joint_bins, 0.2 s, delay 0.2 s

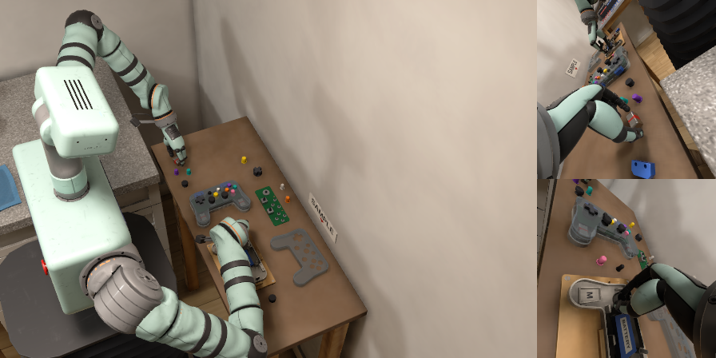R joints 40 29 -64 111 46 -78 59, 373 11 22, 1 -1 -100, 71 70 0, 6, tips 13 26 104, 13 52 105, 6 37 54. L joints 79 87 -129 105 -14 28 52, 325 363 20, 0 0 -100, -28 96 0, 22, tips 13 -15 105, 13 -64 105, 5 -36 63. Torso joints 326. Base. Camera 4 -836 1452, 29 55 -78, 90 -43 3

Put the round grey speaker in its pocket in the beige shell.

128 128 128 128 128 128 128 19 128 123 129 127 133 129 128 128 128 127 127 128 126 127 131 126 43 128 126 128 128 130 128 128 128 128 128 128 128 128
